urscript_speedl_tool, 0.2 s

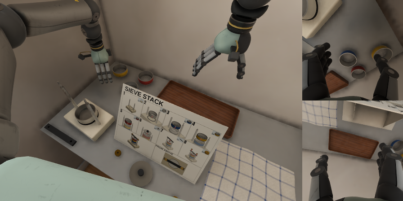R 229 329 376, 0 100 0, -97 0 24, 126, tips 0 -75 145, 23 74 147, 0 74 147, -23 74 147. L -246 520 587, 0 100 0, -23 0 97, 112, tips 0 66 145, 23 -64 147, 0 -64 147, -23 -64 147. Base. Camera 690, 0 80 60, 100 0 0

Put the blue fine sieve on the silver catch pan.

speedl(in_tool([0.002, 0.000, -0.001, 0.00, 0.00, 0.00]), a=5) # right
rq_move(0) # right
set_thumb([0.000, 0.000, 0.000]) # right
set_index([0.000, 0.000, 0.000]) # right
set_middle([0.000, 0.000, 0.000]) # right
set_ring([0.000, 0.000, 0.000]) # right
speedl(in_tool([-0.246, -0.055, 0.117, 0.00, -0.01, -0.03]), a=5) # left
rq_move(28) # left
set_thumb([0.000, 0.000, 0.000]) # left
set_index([0.000, 0.000, 0.000]) # left
set_middle([0.000, 0.000, 0.000]) # left
set_ring([0.000, 0.000, 0.000]) # left
set_base([0.000, 0.000, 0.00])
